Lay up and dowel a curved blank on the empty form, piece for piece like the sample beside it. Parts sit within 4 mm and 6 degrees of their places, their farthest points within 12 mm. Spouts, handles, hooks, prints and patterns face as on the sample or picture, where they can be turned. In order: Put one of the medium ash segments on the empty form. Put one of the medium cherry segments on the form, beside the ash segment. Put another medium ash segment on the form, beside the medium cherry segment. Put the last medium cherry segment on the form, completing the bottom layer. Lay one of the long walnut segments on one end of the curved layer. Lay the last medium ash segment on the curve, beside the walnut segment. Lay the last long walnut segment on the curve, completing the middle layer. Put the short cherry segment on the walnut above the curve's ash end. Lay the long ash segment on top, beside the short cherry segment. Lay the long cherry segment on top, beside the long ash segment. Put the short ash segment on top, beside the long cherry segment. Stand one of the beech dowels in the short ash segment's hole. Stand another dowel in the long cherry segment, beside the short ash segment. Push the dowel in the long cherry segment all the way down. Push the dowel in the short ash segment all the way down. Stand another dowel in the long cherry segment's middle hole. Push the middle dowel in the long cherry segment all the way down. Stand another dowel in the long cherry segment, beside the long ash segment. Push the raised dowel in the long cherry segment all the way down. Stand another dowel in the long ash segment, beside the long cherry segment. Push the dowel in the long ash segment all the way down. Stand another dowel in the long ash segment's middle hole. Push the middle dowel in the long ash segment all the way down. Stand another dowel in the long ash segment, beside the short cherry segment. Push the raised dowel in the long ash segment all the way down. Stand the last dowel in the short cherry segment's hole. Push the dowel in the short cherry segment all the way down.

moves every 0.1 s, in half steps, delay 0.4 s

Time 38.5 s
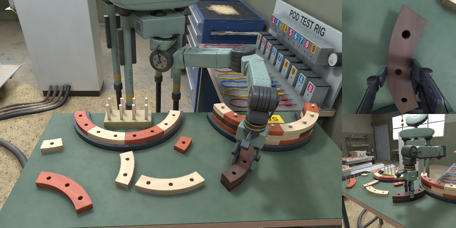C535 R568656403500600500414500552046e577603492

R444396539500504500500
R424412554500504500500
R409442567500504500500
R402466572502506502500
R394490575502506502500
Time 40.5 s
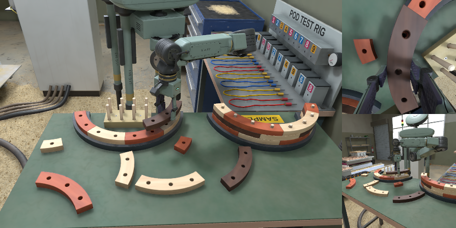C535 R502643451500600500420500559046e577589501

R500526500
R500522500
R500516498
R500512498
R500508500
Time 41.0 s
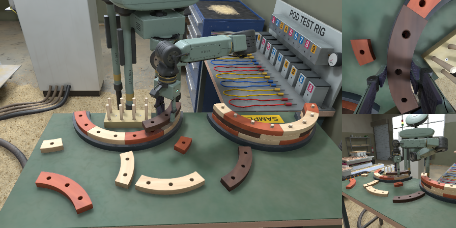C535 R502646451500600500420500559046e577591501

R500504502500500500516
hold
R500500500
hold
hold
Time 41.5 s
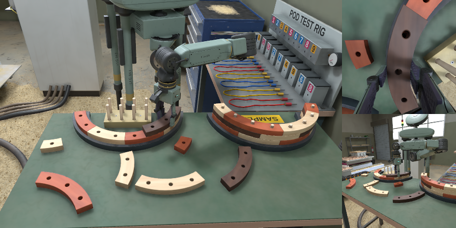C535 R502650450500600500420500559046e577592500

hold
R500496500
R500476500
R498458496500498500500
R485456476500490500500
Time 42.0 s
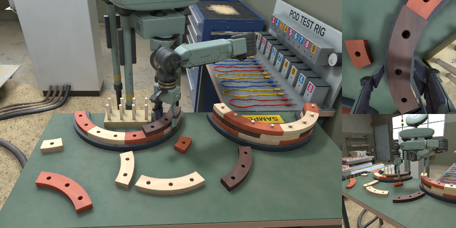C535 R502650451500600500420500559062e577592500

R470466449502480500505e470478449
R452480417502470500500e455500411
R439492399500464500500e441502398
R432502389498460500500e428492402
R432506387498458500500e424504402
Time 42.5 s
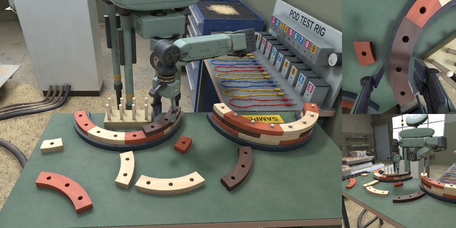C535 R499641446500600500416500554064e574587496

R434514387498456500500e424526404
R434524389498458500500e419524413
R442534402498464498500e423518431
R450538417496470498500
R467542442496478500500
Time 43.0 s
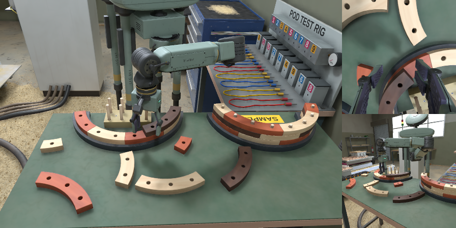C535 R482641418500600501402499521067e556589470

R482540466498488500500
R492526485498494500500
R498508496
hold
hold
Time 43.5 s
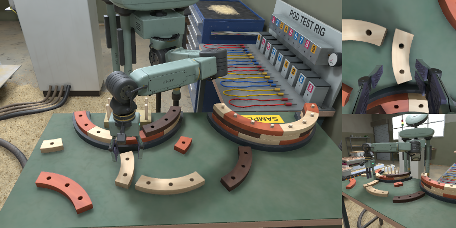C535 R471651399500600501400500497067e540594457

R500522500
R500542500
R500548500
R500536500500500500460
R500520500500500500460
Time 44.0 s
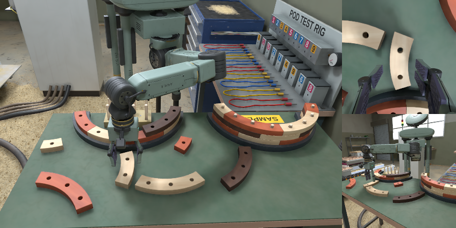C535 R471653399500600500400500496067e540595456

R500508500500500502460
R500500500498500502460
R500498500498500500460
R500500500500500498460
R500500500500500500490
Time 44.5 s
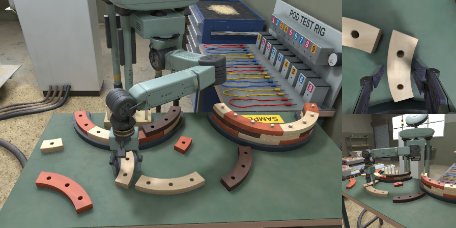C535 R471661399500600500400500496055e541599456

R500500500500500500490
R500494500500500500490
R498470502500504500500
R497442508500512500500
R495420527500538500500
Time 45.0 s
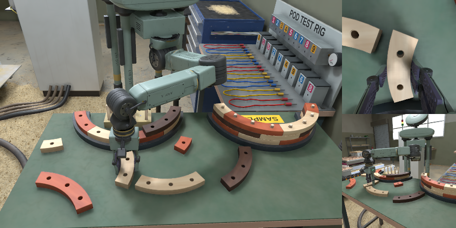C535 R471661399500600500400500496046e542599456

R489410546500564500500
R485424560500584500500
R484444564502590500500
R484462566502594500500
R484472566502594500500
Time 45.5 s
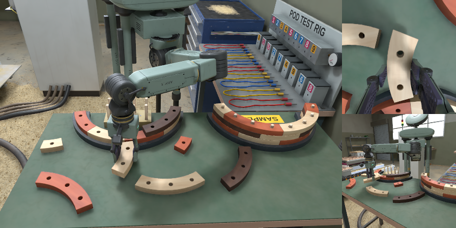C535 R470646404500600499402500522046e542592458

R484486564502592500500e510520499
R485496560502586500500e507526495
R486510554500576500500
R489520544500562500500
R495530527502538500500
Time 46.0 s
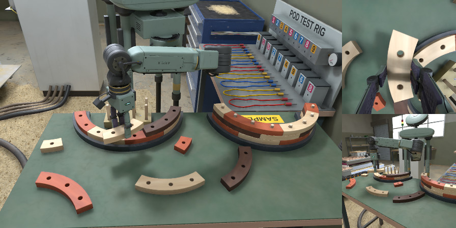C535 R465636421499600500450500587046e545592460

R501536512502516500500
R502524504500504500500
R500508500
hold
hold
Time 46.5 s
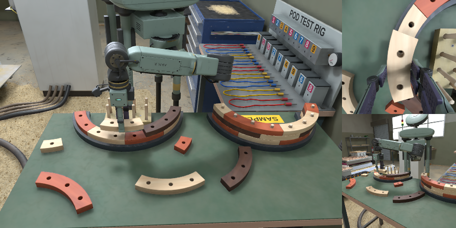C535 R464642430500600500493500600046e547599460

R502512500
R504522500
R506526501
R506522501502500500500
R504518500
R502514500
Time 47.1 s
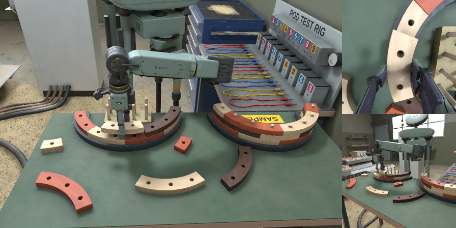C535 R464645430500600500494500600046e548600460

R502508500
R500502500500498500516
R500500500
R500500500500500500500
hold
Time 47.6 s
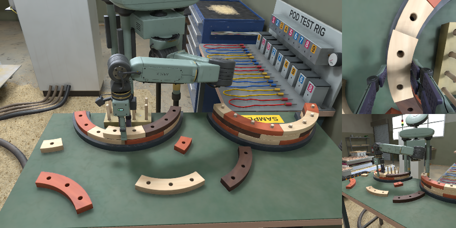C535 R465650430500600501494499600046e549603460

hold
hold
R500496500
R500476500
R506456499500498500500
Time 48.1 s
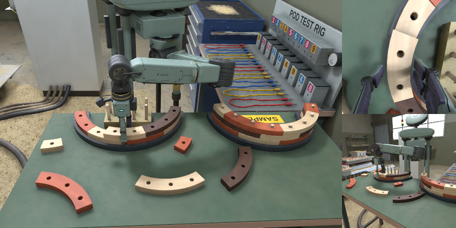C535 R465650430500600501493499600062e549603460

R531456492500492500500
R565468484500484500505e540462544
R598480474500474500500e558464561
R617488468500468500500
R627498464500466500500
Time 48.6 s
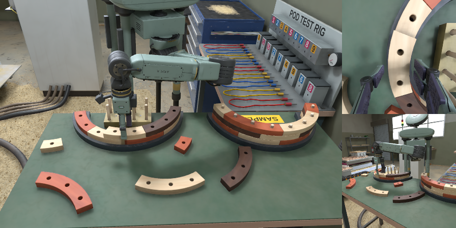C535 R466644430500600501492499600062e550599462

R629504466500466498500
R627506468500466498500
R631508466500464498500
R629510464500466500500
R629512464500466498500
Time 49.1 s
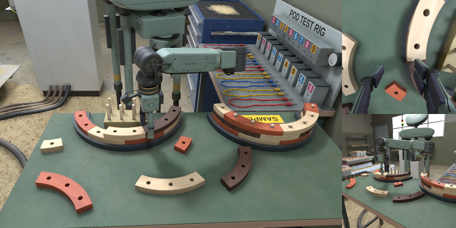C535 R493640423499600500468499595062e566596478

R627514466500466498500
R629516466500466498500
R627518466500466500500
R627522466498466498500
R615524468498468498500
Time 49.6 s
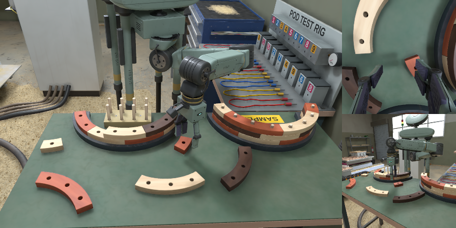C535 R527643414499600501440499580067e575599490

R603526471500472498500
R574526479500480498500
R549526486498488498500
R521516491498494498500
hold
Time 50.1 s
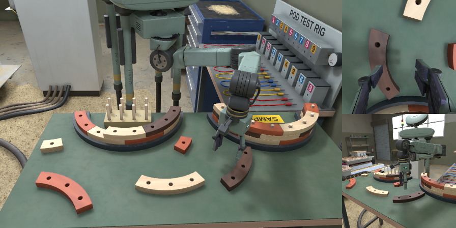C535 R559648406499600500419499559067e577602492

hold
hold
R500500500
hold
R500512500
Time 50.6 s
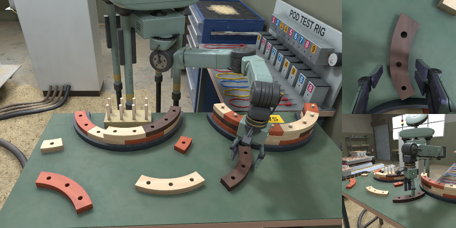C535 R568652403500600500414500552067e577604492

R500530500500498500500
R500544500500496500500
R500542500
R500528500500500500460
R500512500500500500460
R500504500500500500460
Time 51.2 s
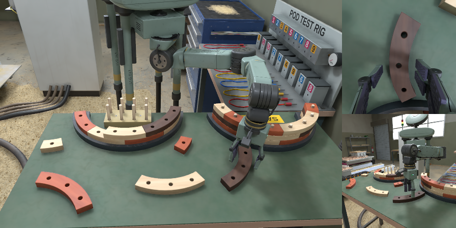C535 R568656403500600500414500551067e578607492

R500500500500500500460
R500500500500500500460
R500500500500500500460
R500500500500500500490
R500500500500500500490
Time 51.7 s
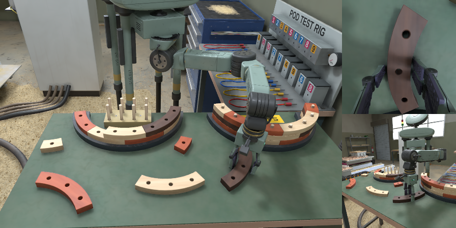C535 R568661403500600500414500551050e578608492

R492486503500502500490
R481464506500506500500
R453446514500516500500
R420440524500530500500
R391444533500540500500
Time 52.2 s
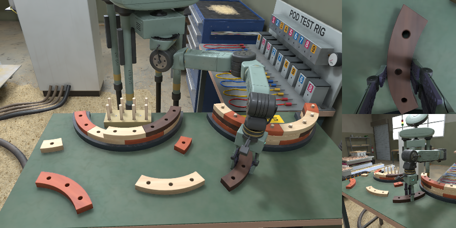C535 R568661403500600500414500551046e578608493

R380450537502544500500e493482495
R378458537502546502500
R376464537502548502500
R376466537500546502500
R370468540500546502500
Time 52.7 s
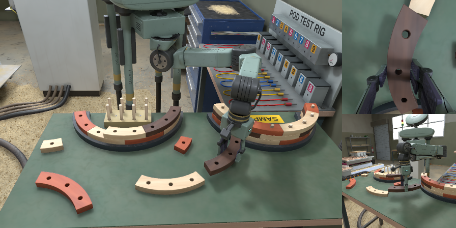C535 R550648409501600499428501569046e577601493

R374472539502546500500
R374474538502548500500
R372474538502548502500
R374478538500546502500
R374480538500546502500
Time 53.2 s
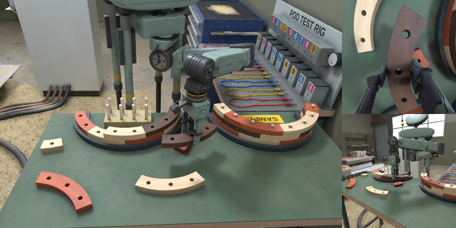C535 R517639419500600499462501592046e572597486

R372482538500548502500
R374484538500548502500
R370488540500548502500
R368490540500548500500
R370494540500548500500
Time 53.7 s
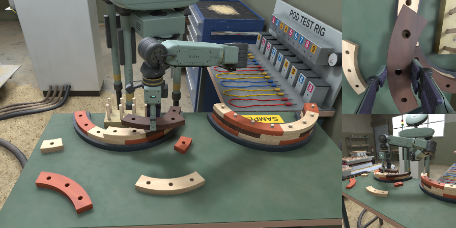C535 R484633429501600500504500600046e559592471

R372500538502546502500
R376508537502546502500
R382522537500544502500
R395538533498538502500
R428548521500526502500
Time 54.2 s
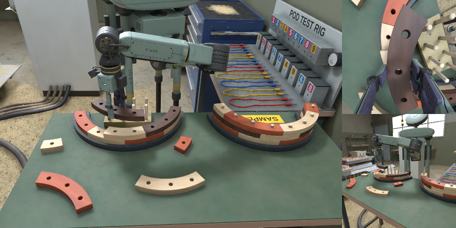C535 R451631439501600500546500589046e534589455

R465550508500514502500
R492540499
R502520500
R502504500500500500500
R500498500
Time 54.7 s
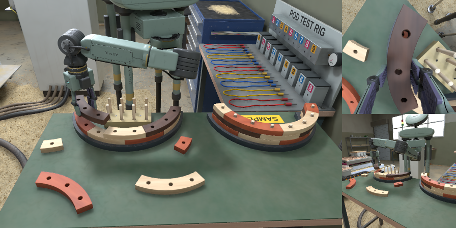C535 R425639447501600500572499570046e514593447

hold
R502506498
R503518496
R503524496
R504524498
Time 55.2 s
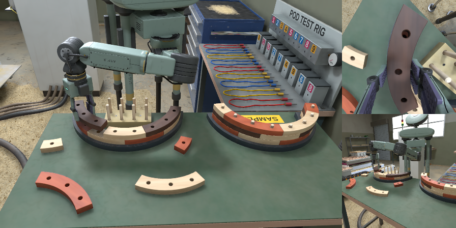C535 R425643447500600500573500569046e514594447

R504518498
R504516498
R502510498
R500506500
R500502500500500500516
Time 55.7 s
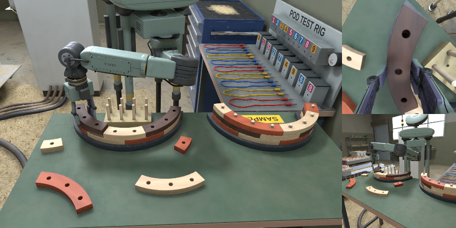C535 R425648446500600500572500569046e516596447

hold
hold
hold
hold
hold
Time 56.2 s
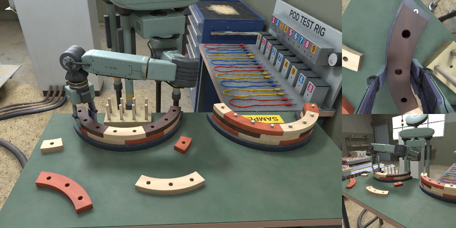C535 R426650446500600500572500569047e516597446

R500482500
R500454500500498500500
R518432498500488500500
R549422492500470498500
R581432486500452500505
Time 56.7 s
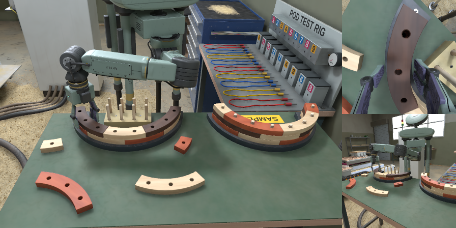C535 R426650446500600500572500569062e516597447

R605448483500440500500
R619466482500432500500e603484552
R622480479502426498500
R626492479502424498500
R624500479500426498500
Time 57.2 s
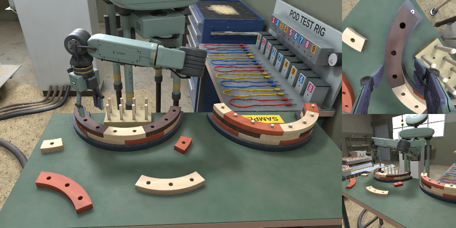C535 R438633444500600500553500585065e529587454

R625508481500426500500
R627514481500424500500
R625520481500426498500
R622526479500428498500
R620536479500428498500
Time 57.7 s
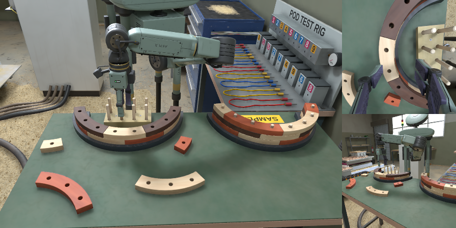C535 R470629439500600500489500599067e556586472

R616544480500430500500
R605554483500438500500
R585562488500448498500
R557562491500466498500
R532554494500482498500
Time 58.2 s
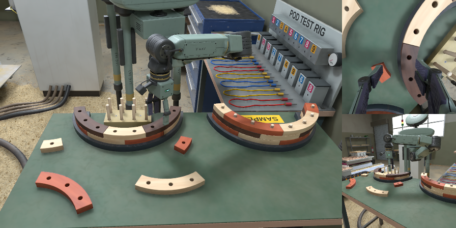C535 R502636433500600500430500572067e572588492

R514536498500492500500
R502516500
hold
hold
hold
